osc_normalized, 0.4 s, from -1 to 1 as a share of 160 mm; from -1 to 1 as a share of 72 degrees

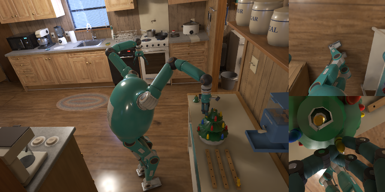R 386 -424 216, -2 -13 -99, -77 -64 10, 0, tips 0 -5 143, 12 15 147, -12 -1 142. L 236 526 268, 0 0 -100, 89 -46 0, 126, tips 0 75 145, 12 -74 147, -12 -74 147. Base. Camera -233 -1244 1000, 22 82 -53, 94 -32 -12

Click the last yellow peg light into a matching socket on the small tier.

[0.013, 0.006, 0.100, 0.000, 0.000, 0.000, 0.97, 0.000, -0.128, 0.058, 0.000, 0.151, 0.052, 0.000, 0.070, 0.029, 0.000, 0.000, 0.000, 0.000, 0.000, 0.000, -1.00, 0.000, 0.000, 0.000, 0.000, 0.000, 0.000, 0.000, 0.000, 0.000, 0.000, 0.000, 0.000]
